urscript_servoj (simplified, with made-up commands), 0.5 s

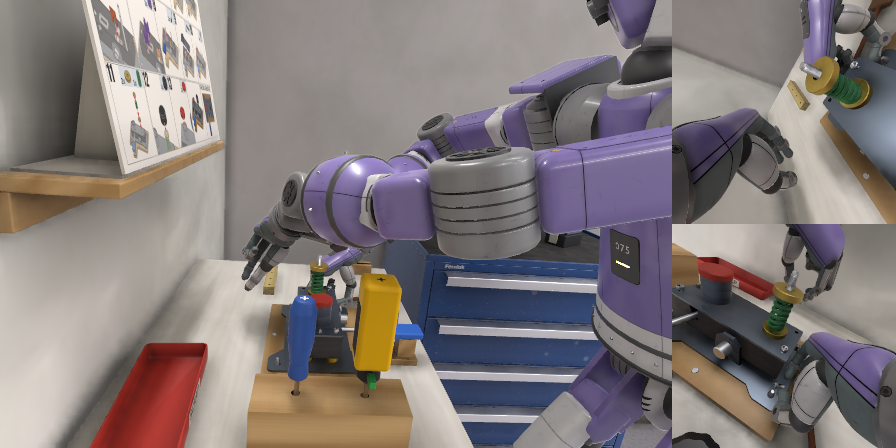R joints 85 75 -103 115 25 -28 78, 424 -261 12, -2 22 -97, 100 8 0, 8, tips 18 31 106, 18 64 108, 6 43 74, -10 40 66. L joints 98 -4 -95 61 64 -35 -24, 581 -206 99, 50 1 -87, -3 100 0, 20, tips 15 -29 125, 24 -64 126, 6 -64 125, -10 -40 66. Torso joints 453. Base. Camera 552 501 403, -16 -95 -26, -99 14 9
right: servoj([1.4790, 1.3164, -1.7891, 2.0106, 0.4286, -0.4820, 1.3591])
right: rq_move(235)
right: set_thumb([0.018, 0.031, 0.106])
right: set_index([0.018, 0.064, 0.108])
right: set_middle([0.006, 0.043, 0.074])
right: set_ring([-0.010, 0.040, 0.066])
left: servoj([1.7076, -0.0671, -1.6517, 1.0598, 1.1088, -0.6065, -0.4166])
left: rq_move(203)
left: set_thumb([0.015, -0.029, 0.125])
left: set_index([0.024, -0.064, 0.126])
left: set_middle([0.006, -0.064, 0.125])
left: set_ring([-0.010, -0.040, 0.066])
set_torso([0.453])
set_base([0.000, 0.000, 0.0000])

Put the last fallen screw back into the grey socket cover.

right: servoj([1.4645, 1.3126, -1.7803, 2.0046, 0.4130, -0.4736, 1.3832])
right: set_index([0.017, 0.064, 0.108])
right: set_ring([-0.010, 0.040, 0.065])
left: servoj([1.7076, -0.0674, -1.6516, 1.0590, 1.1096, -0.6065, -0.4175])
left: set_thumb([0.015, -0.030, 0.125])
left: set_ring([-0.010, -0.040, 0.067])
